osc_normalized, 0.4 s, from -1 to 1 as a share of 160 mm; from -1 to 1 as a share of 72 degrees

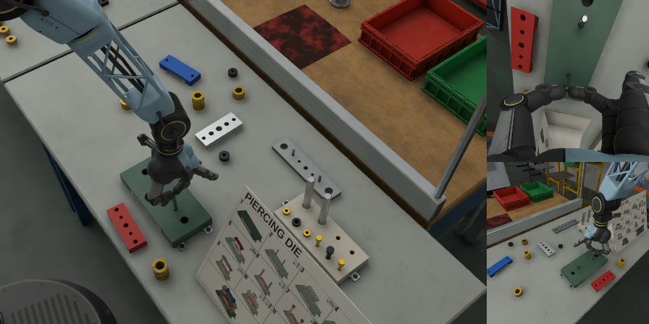R 569 -59 951, -5 -2 -100, 93 37 -5, 2, tips 0 -15 158, 30 109 170, 0 10 160, -30 109 170. Base. Camera 389 -820 2118, 26 54 -80, 90 -43 0

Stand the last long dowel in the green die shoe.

[0.003, -0.002, -0.098, 0.000, 0.000, 0.000, 1.00, 0.000, 0.000, 0.000, 0.000, -0.014, 0.004, 0.000, -0.005, -0.007, 0.000, -0.014, 0.004, 0.000, 0.000, 0.000]
